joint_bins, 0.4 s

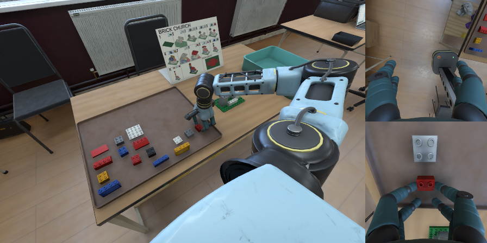R joints 72 92 -92 119 76 -75 38, 351 -419 23, -2 -9 -100, 99 -16 0, 29, tips 19 -23 131, 19 22 131, -19 20 130, -19 -18 130. L joints 142 71 -115 107 -67 108 -54, 397 338 315, 0 0 -100, 0 -100 0, 112, tips 19 66 131, 19 -66 131, -19 -66 131, -19 66 131. Torso joints 660. Head -44 50. Camera 108 -54 556, 46 -45 -77, -70 -72 0

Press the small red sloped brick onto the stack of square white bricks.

129 130 130 130 129 126 127 22 128 147 119 128 101 111 128 103 113 128 153 113 128 128 128 128 128 128 128 255 128 128 128 128 128 128 128 128 128 128 128 128 128 128 128
